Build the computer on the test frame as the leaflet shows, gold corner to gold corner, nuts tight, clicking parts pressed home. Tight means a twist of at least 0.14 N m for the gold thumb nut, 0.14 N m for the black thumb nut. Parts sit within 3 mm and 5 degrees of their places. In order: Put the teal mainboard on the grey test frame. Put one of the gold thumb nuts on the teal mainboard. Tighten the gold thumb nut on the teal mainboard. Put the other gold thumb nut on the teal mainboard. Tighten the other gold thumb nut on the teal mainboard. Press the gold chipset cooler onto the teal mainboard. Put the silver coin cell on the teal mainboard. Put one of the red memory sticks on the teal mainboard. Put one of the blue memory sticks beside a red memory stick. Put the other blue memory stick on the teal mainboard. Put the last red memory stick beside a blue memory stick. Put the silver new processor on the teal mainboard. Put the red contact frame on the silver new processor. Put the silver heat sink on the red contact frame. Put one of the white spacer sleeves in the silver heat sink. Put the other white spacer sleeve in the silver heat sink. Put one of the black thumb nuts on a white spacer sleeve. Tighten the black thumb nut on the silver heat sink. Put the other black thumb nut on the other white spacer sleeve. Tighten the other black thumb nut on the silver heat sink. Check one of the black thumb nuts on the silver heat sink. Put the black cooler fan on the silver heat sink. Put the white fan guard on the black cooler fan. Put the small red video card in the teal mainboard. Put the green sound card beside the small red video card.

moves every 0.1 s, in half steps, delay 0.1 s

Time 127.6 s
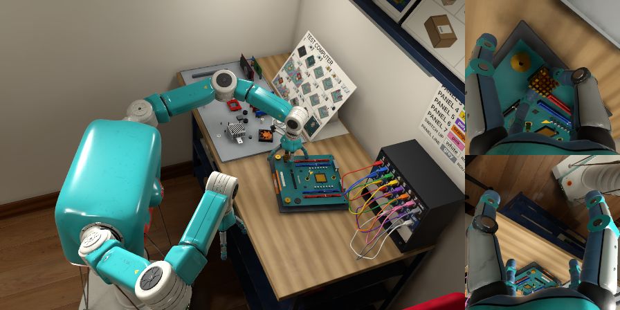C547 R506768424500600500482500598126t500427623i572500623m500572623r428500623e476722358 L572818545501600502490499600022t500520623i575500622m500485620r425500622e506752572

L499514501
L499506501
L499498501
L499492501
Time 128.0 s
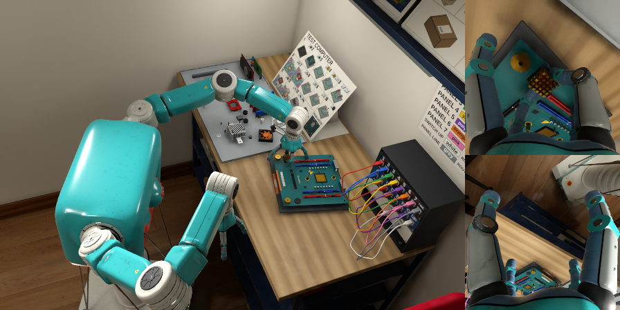C547 R506768424500600500482500598126t500427623i572500623m500572623r428500623e476722358 L572818545500600502490498600022t500520623i575500622m500485621r425500622e506752572

L497492500
Lt500484493m500522488
L499494499
hold
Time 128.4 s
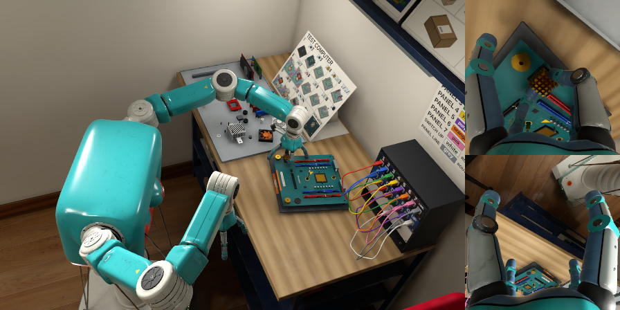C547 R507768424500600500482500598126t500427623i572500623m500572623r428500623e476722359 L572817545499600502490498600022t500519623i575500622m500483622r425500622e506752572

hold
L499504501
L499510501501500501500
L497512500
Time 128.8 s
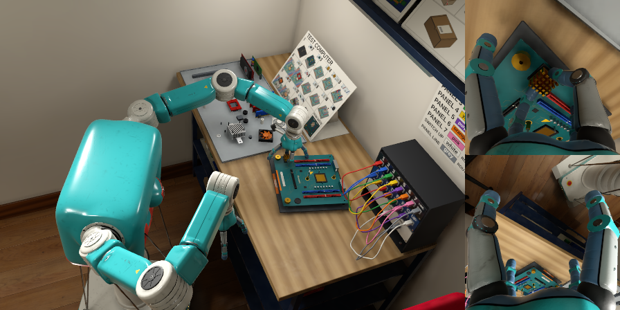C547 R506768424500600500482500598126t500427623i572500623m500572623r428500623e476722358 L572817545500600502490498600022t500519623i575500622m500484622r425500622e506752572

L499518501
L499524501500500503500
L499528501
Lt500483491m500519490
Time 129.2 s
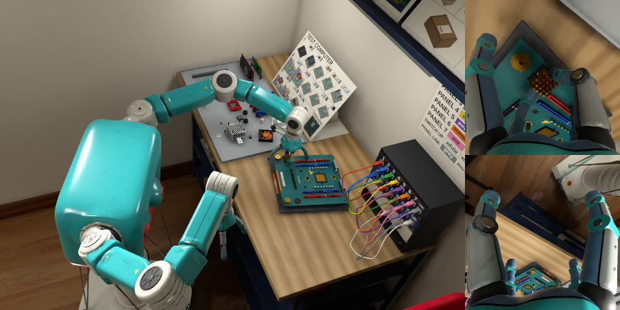C547 R506768424500600500482500598126t500427623i572500623m500572623r428500623e476722358 L572817545499600502490498599022t500520623i575500622m500485621r425500622e507753571

hold
L497522503
L497514503
L497508503
L497502503
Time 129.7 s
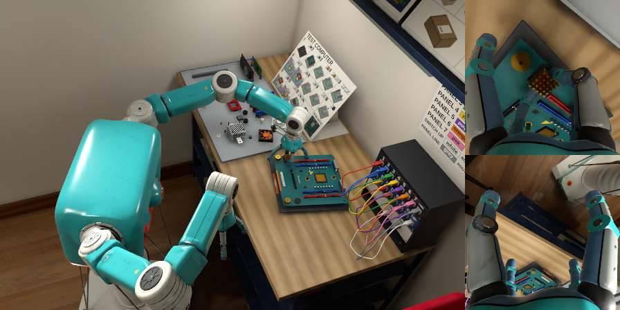C547 R506768424500600500482500598126t500427623i572500623m500572623r428500623e476722358 L572818545499600502490498599022t500520623i575500622m500485620r425500622e507753571

L497496503
L499490501
hold
Lt500484492m500521488
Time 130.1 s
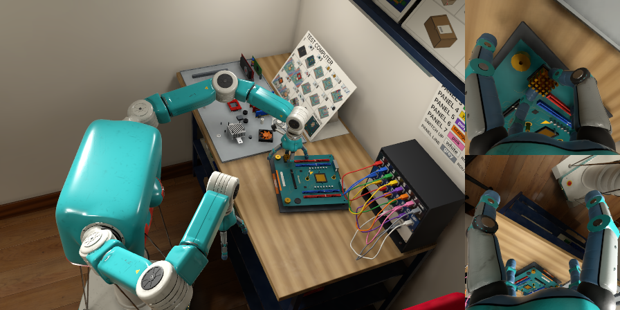C547 R507768424500600500482500598126t500427623i572500623m500572623r428500623e476722359 L572817545498600502490498599022t500519623i575500622m500484622r425500622e507752571

hold
hold
L497504500
L497510500
L499514501499502499500
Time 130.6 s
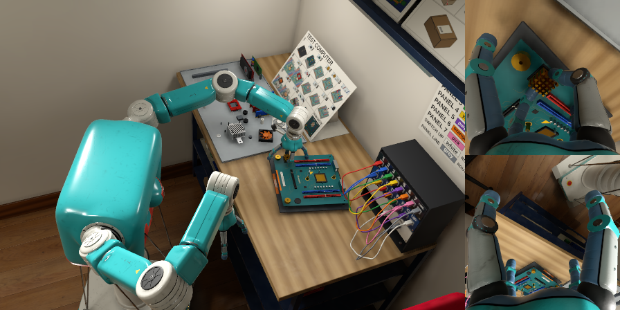C547 R506768424500600500482500598126t500427623i572500623m500572623r428500623e476722358 L572817545498600502490498599022t500519623i575500622m500484621r425500622e507752571

L499520501
L497526503500500500500
L497532503
L497534503t500483492m500519491
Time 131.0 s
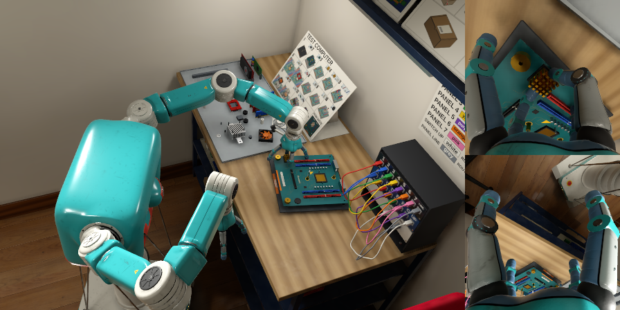C547 R506768424500600500482500598126t500427623i572500623m500572623r428500623e476722358 L572818545500600501491499600022t500520623i575500622m500485620r425500622e506753571

L497532503
L497526503
L497518503
L497510503
L497504503
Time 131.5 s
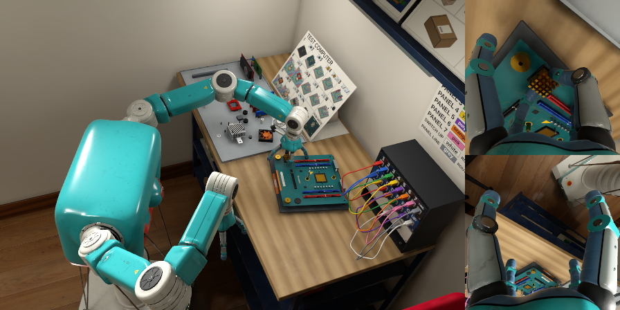C547 R506768424500600500482500598126t500427623i572500623m500572623r428500623e476722358 L572818545500600501491499600022t500520623i575500622m500484620r425500622e506753571

L499496501500500500500
L499490501
Lt500484492m500521488
hold
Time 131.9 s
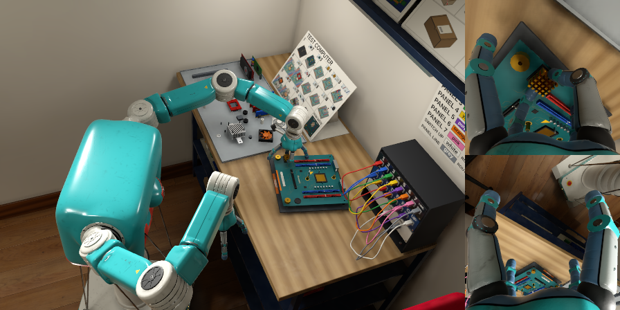C547 R507768424500600500482500598126t500427623i572500623m500572623r428500623e476722359 L572817545499600502491498600022t500518623i575500622m500483622r425500622e506752572

L499496499t500485493m500523487
hold
Lt500482490i501500500m500527483r499500500
L497498500497500500500t500472481m500536470r498500499
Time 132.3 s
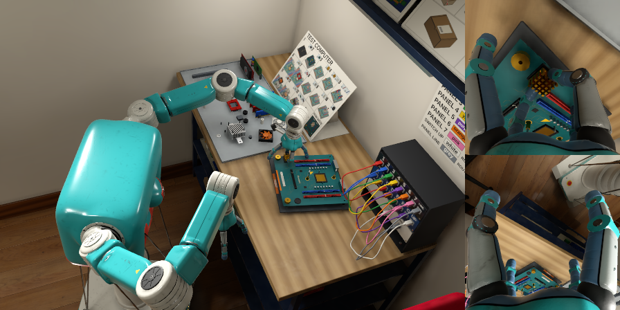C547 R507768424500600500482500598126t500427623i572500623m500572623r428500623e476722358 L572816545499600502491498600022t500519623i575500622m500483622r425500622e506752572

L497500500t500476486m500532477r499500500
L499500501497500500500t500492496i499500500m500512494r501500500
Lt500501500m500499500
Lt500503500m500498500
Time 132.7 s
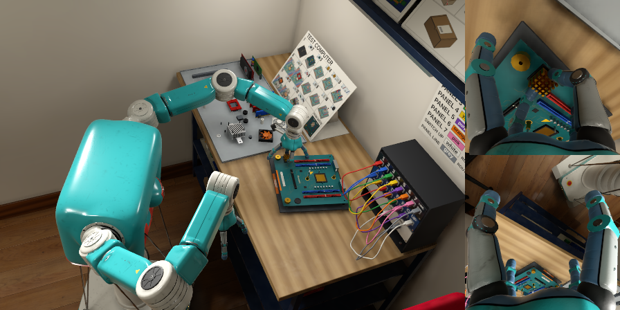C547 R506768424500600500482500598126t500427623i572500623m500572623r428500623e476722358 L572817545499600500491500600022t500519623i576500622m500484622r424500622e506752572

Lm500498500
hold
Li502500499m500499500r498500500
L497494500m500499500
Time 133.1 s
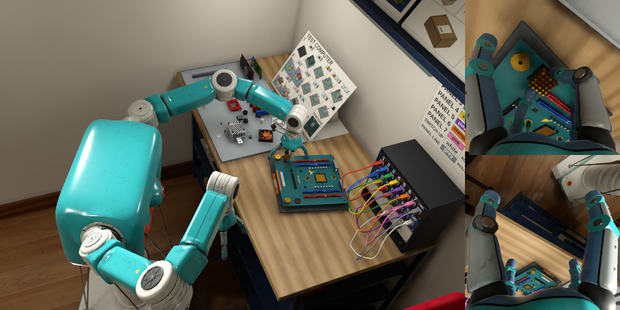C547 R506768424500600500482500598126t500427623i572500623m500572623r428500623e476722358 L572817545499600499491500600028t500522623i575500622m500481622r425500622e506752572

L497490500t500496500i521500487m500502501r480500487
Lt500490500m500503501r481500487
L499494501t500492500m500504500
Lt500495497i505500496m500509496
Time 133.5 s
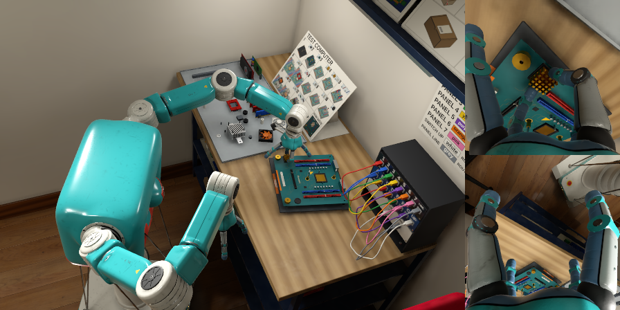C547 R506768424500600500482500598126t500427623i572500623m500572623r428500623e476722358 L572816545499600500491500600025t500519624i591500613m500481623r410500614e506752572

Lt500484489i499500501m500527483r502500501
Lt500474480i496500504m500539469r505500504
Lt500470478i494500505m500540465r505500504
Lt500471479i494500505m500539466r505500504
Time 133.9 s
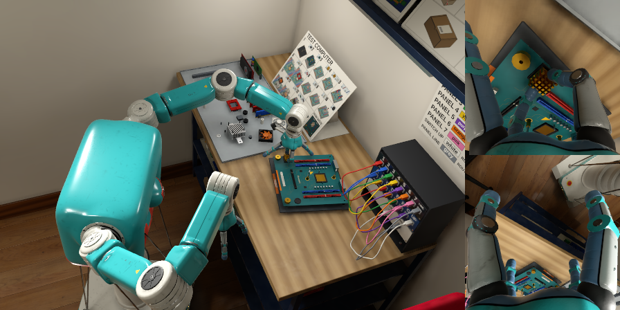C547 R506768424500600500482500598126t500427623i572500623m500572623r428500623e476722358 L572816545499600499491500600021t500518622i594500610m500483622r407500611e506752572

Lt500472480i495500504r505500504
Li495500504r506500504
Lr506500504
Li497500502r506500504
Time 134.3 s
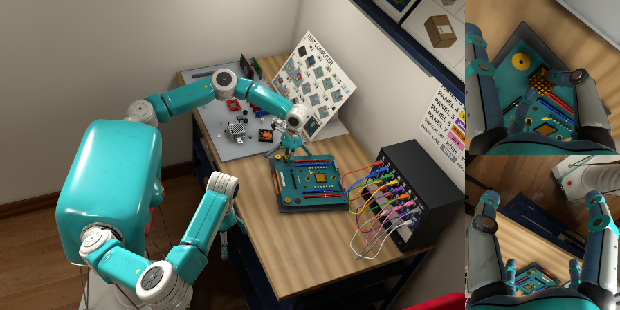C547 R506768424500600500482500598126t500427623i572500623m500572623r428500623e476722358 L572816545499600499491500600021t500517622i588500616m500482622r413500616e506752572

L497502500r506500503
L497508500
L497512500499500499500
L499514501i499500501r503500501
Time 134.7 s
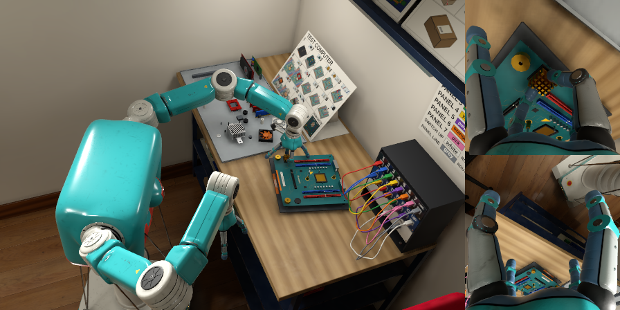C547 R506768424500600500482500598126t500427623i572500623m500572623r428500623e476722358 L572817545499600499491500600021t500517622i585500618m500483622r421500620e506752573

L499518501499500501500m500539467r504500502
L499524501
hold
hold
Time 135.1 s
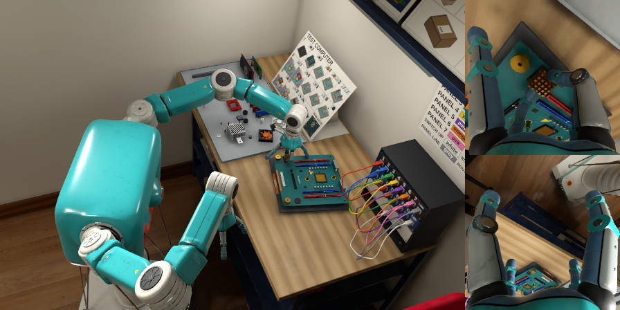C547 R506768424500600500482500598126t500427623i572500623m500572623r428500623e476722358 L572817546500600498490502600021t500517622i584500618m500483621r424500622e506753573

L497512500
L497502500
L499496501
L497488500
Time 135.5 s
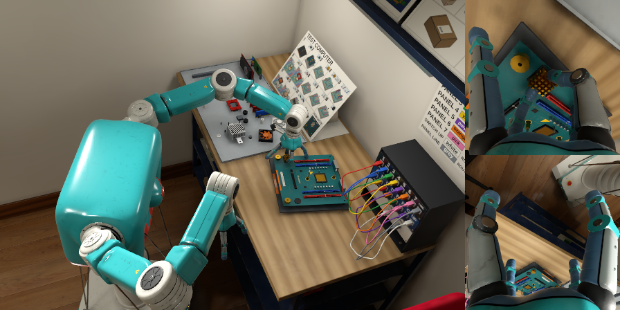C547 R506768424500600500482500598126t500427623i572500623m500572623r428500623e476722358 L572817546500600499491501600021t500517622i584500619m500483622r425500622e506753573

L497488500e497486497
Le499492499
hold
hold
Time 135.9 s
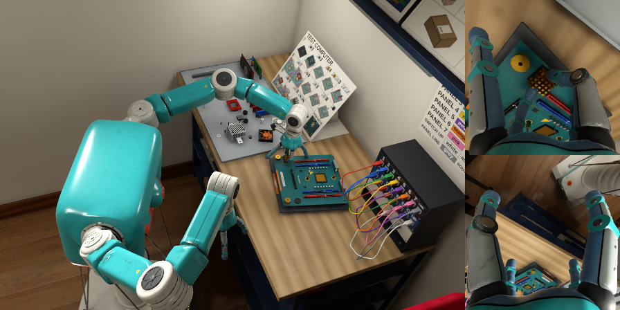C547 R507768424500600500482500598126t500427623i572500623m500572623r428500623e476722359 L572817546499600499491501600021t500517622i584500619m500483622r425500622e506752573

Lt500477486i501500499m500532477
Lt500492496i501500500m500513494
Lt500501500m500499500
Lt500502500m500498500
Lt500502499m500498499
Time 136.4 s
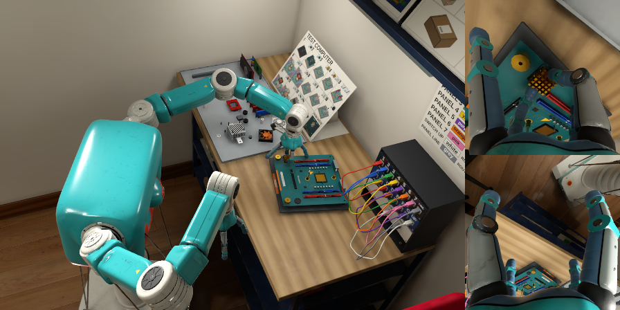C547 R507768424500600500482500598126t500427623i572500623m500572623r428500623e476722359 L572816546499600498491502600024t500519623i583500619m500481623r425500622e506752573

Li500500501
hold
Li502500499m500499500r495500498
Lt500501501i505500496m500498501r488500494
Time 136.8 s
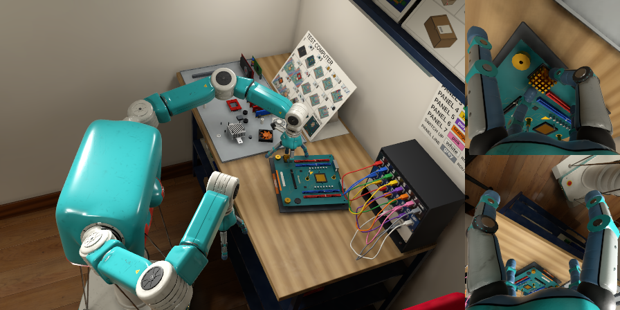C547 R507768424500600500482500598126t500427623i572500623m500572623r428500623e476722358 L572816546500600498491502600028t500521622i584500618m500480622r425500622e506751573

Lt500502501i510500492m500498501r485500491
Lt500502501i509500493m500498501r488500491
L499494501i507500495r491500493
L499484501r493500494
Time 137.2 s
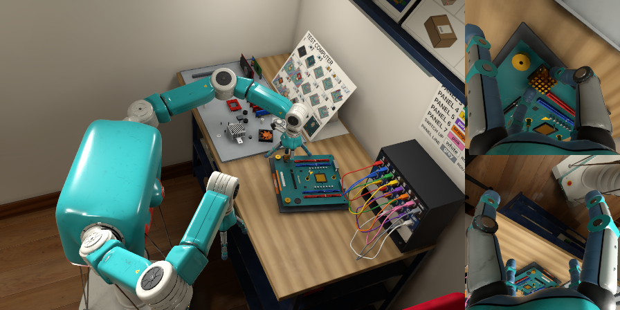C547 R506768424500600500482500598126t500427623i572500623m500572623r428500623e476722358 L572816546499600498491501600031t500522622i588500615m500478623r411500615e506751573

L499474499i503500497r495500496
L499480499i504500497
Li504500496
L499496501
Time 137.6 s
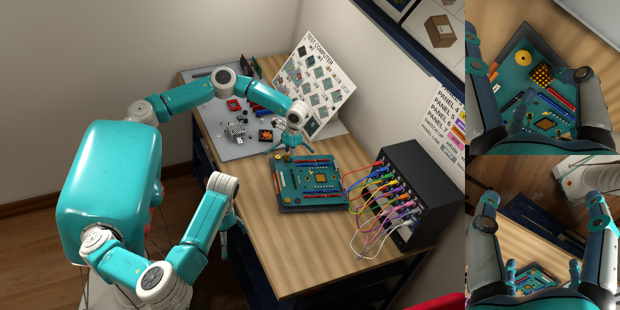C547 R506768424500600500482500598126t500427623i572500623m500572623r428500623e476722358 L572812545499600498491501600032t500523623i593500611m500477623r404500609e505750573

hold
Lm500499500
Lt500508503i498500503m500492503r503500503
Lt500524505i490500508m500477505r510500508
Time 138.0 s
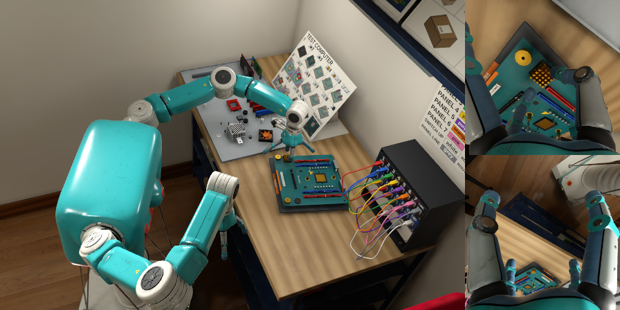C547 R506768424500600500482500598126t500427623i572500623m500572623r428500623e476722359 L572812546499600498491501600033t500523623i596500609m500477623r404500609e505750573

Lt500536503i482500512m500461502r518500512
Lt500538498i480500512m500459497r520500512
Lt500526496
Lt500514496
